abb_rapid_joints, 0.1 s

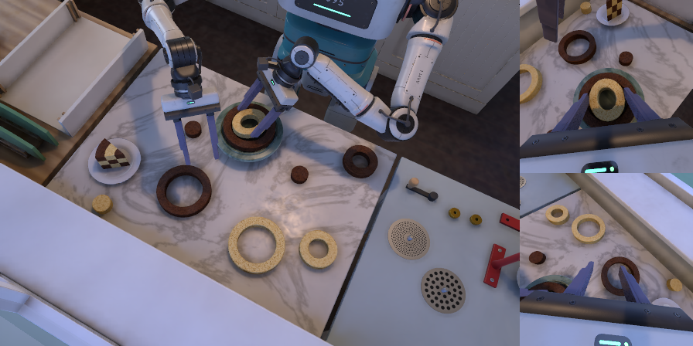R joints 74 45 -60 97 -106 76 11, 598 -165 1022, 46 34 -82, 60 -80 0, 61. L joints 64 7 -70 113 -135 93 48, 414 -113 960, 39 -37 -84, -69 -72 0, 84. Torso joints 367. Base. Camera 980 111 1914, -40 -13 -91, -39 92 4
T_ROB_R: MoveAbsJ [73.7,45.0,-59.5,97.5,-106.0,75.8,10.8], vmax, fine, tool0;
T_ROB_R: g_MoveTo 60.5;
T_ROB_L: MoveAbsJ [63.8,6.9,-69.9,113.4,-135.3,93.3,47.5], vmax, fine, tool0;
T_ROB_L: g_MoveTo 84.3;
Set_torso [367.0];
Set_base [0.0,0.0,0.0];

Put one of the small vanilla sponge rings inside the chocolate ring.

T_ROB_L: MoveAbsJ [63.1,7.2,-70.5,113.4,-136.0,92.5,47.5], vmax, fine, tool0;
T_ROB_L: g_MoveTo 105.3;
Set_base [-0.2,0.0,0.0];
